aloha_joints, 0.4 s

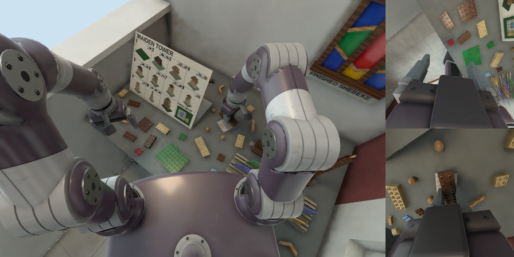R joints 1 22 50 82 -1 26 -37, 439 -200 65, 2 -1 -100, 59 -81 2, 30. L joints 10 -2 22 124 0 36 0, 325 233 223, 0 -1 -100, 17 -98 0, 94. Torso joints 688. Base. Camera 7 -4 784, 47 -3 -88, -6 -100 0
[0.172, -0.030, 0.379, 2.172, 0.009, 0.622, -0.005, 1.00, 0.025, 0.381, 0.870, 1.424, -0.020, 0.447, -0.642, 0.32, 0.688, 0.000, 0.000, 0.000]

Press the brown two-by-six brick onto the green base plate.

[0.173, -0.029, 0.379, 2.171, 0.010, 0.621, -0.008, 1.00, -0.279, 0.254, 0.937, 1.584, -0.004, 0.359, -0.393, 0.00, 0.688, 0.000, 0.000, 0.000]
